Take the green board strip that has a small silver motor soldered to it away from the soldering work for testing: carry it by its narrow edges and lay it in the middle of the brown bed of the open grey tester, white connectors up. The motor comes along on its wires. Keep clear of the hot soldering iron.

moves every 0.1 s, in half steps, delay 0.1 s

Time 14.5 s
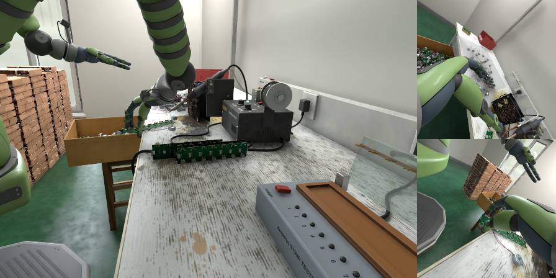C519 R452563434481597517427475564044t518551645i524610644m506610644e462445352 L423514488596529498501488401118t515527641i523390644m506390644e312424454

Rt501505498
Rt500501500
Rt499498501
hold
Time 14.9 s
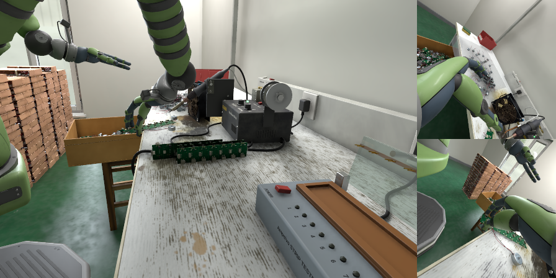C519 R453563434481597517427475564040t519555644i524610644m506610644e462445352 L423514488596529498501488401118t515527641i523390644m506390644e312424454

R497502499500504500500t500497501
R498504501500506500500
R498504501500506500500t500499500
R498500501
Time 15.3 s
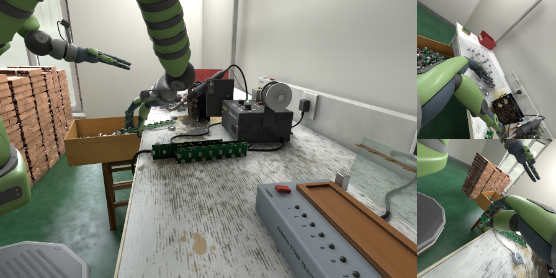C519 R452563434481597517428475565043t518552645i524610644m506610644e462445352 L423514488596529498501488401118t515527641i523390644m506390644e312424454

hold
Rt499500499
Rt499502499
Rt498498500i500495500m500491500
Rt498499500i500490501m500486500
Rt499498501i500490501m500486500
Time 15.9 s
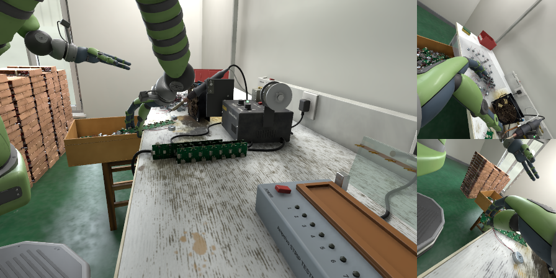C519 R452564434481597517429474566040t518553644i524609644m506608644e462445352 L423514488596529498501488401118t515527641i523390644m506390644e312424454

Rt499496501i500491500m500487499
Rt500495501i500491500m500487499
Rt500497501i500490500m500487499
Rt499501500i499488500m500487499
